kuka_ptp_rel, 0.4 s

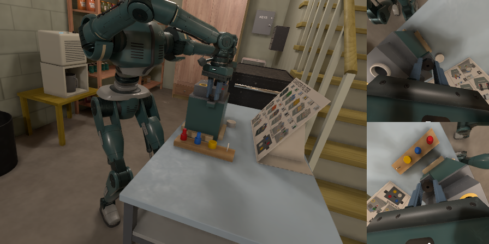R joints 118 -9 -120 67 -49 73 146, 473 85 207, 0 1 -100, -99 -11 0, 27. L joints 78 68 -64 125 -85 105 -141, 358 277 205, 0 0 -100, 31 95 0, 28. Torso joints 341. Base. Camera 1000 -583 433, -65 65 -39, 66 74 13

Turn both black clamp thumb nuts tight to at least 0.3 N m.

R: PTP_REL {A1 0.57, A2 -0.42, A3 -0.96, A4 -0.02, A5 1.17, A6 -0.52, A7 7.50}
R: GRIP(42.3)
L: PTP_REL {A1 -0.35, A2 -0.10, A3 0.35, A4 -0.03, A5 -0.12, A6 0.13, A7 -8.11}
L: GRIP(42.2)
